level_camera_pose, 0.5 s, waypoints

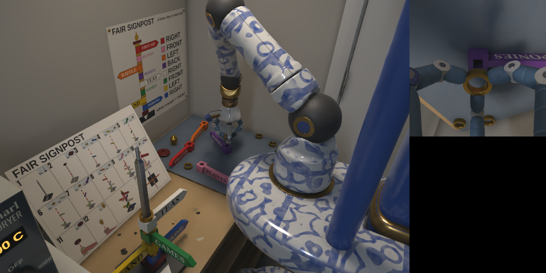R 95 640 979, 0 100 0, 3 0 100, 27, tips 0 -22 131, 18 10 131, -18 10 131. Base. Camera 715, 0 54 84, 100 -1 0
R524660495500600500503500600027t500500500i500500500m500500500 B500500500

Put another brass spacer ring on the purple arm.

R523665495500600500504500600012t500504498i493497496m507497496
